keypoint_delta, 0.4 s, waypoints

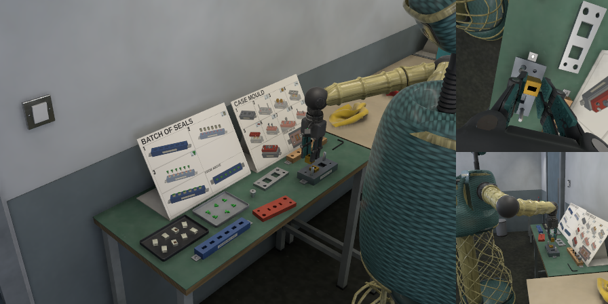R 319 953 1625, -1 100 0, -73 0 69, 28. Base. Camera 1058, 0 50 86, 100 0 0

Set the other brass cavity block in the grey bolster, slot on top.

R555517539482500520522500483 B500500500
